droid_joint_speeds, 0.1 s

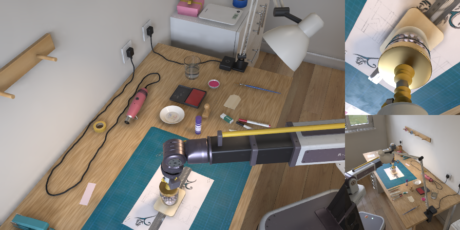R joints 18 87 92 94 0 -79 -113, 708 -210 99, 13 -4 -99, -99 -10 -12, 40. Torso joints 566. Camera 854 337 1061, -20 -65 -73, -94 33 -3

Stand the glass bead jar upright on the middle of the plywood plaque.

[0.00, 0.07, -0.010, -0.010, 0.00, -0.06, 0.00, 0.00, 0.000]
